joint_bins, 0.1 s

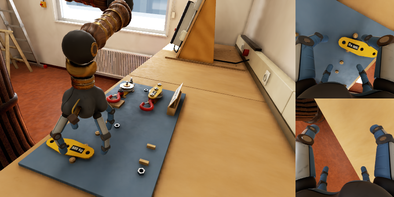R joints 1 98 86 120 82 90 139, 353 -671 1252, 1 -1 -100, 17 -99 1, 195, tips 0 -110 179, 109 0 179, 0 109 179, -109 0 179. L joints 3 83 -103 95 -98 78 -29, 545 -179 1025, -1 1 -100, -54 -84 0, 140, tips 0 80 179, 79 0 179, 0 -80 179, -79 0 179. Torso joints 491. Base. Camera 771 -603 1416, -9 88 -47, 99 15 8

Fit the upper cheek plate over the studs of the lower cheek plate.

128 128 128 128 128 128 128 255 128 128 128 128 128 128 128 128 128 128 128 128 118 127 130 117 130 128 127 183 128 128 128 128 128 128 128 128 128 128 128 128 128 128 128 128
